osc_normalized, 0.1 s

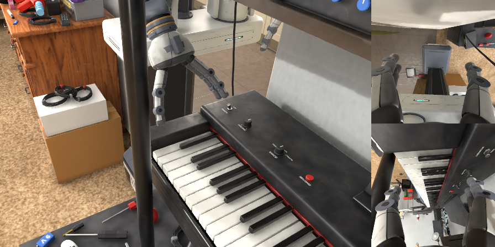R 584 -336 1077, 61 11 -78, -5 99 10, 126, tips 0 -75 145, 12 74 146, -12 74 147. L 429 73 1080, 0 0 -100, 0 -100 0, 126, tips 0 75 145, 12 -74 147, -12 -74 147. Camera 1022 -623 1429, -67 42 -61, 51 86 4

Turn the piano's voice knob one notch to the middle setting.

done
